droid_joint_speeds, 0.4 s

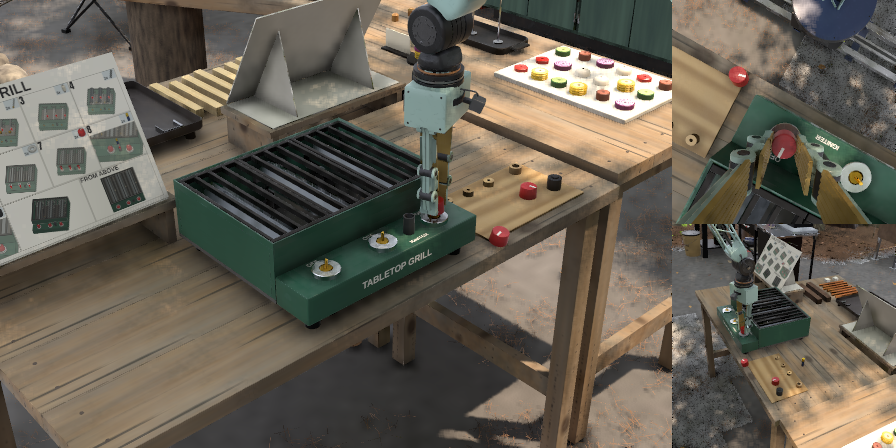R joints -5 36 115 0 30 -16, 714 60 135, 0 0 -100, -36 93 0, 34. Torso joints 148. Base. Camera -402 1243 1043, 66 -55 -51, -65 -76 -2

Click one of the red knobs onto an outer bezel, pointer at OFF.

[0.00, 0.05, 0.01, 0.00, -0.06, 0.00, 1.00, 0.000, 0.000, 0.000, 0.000]
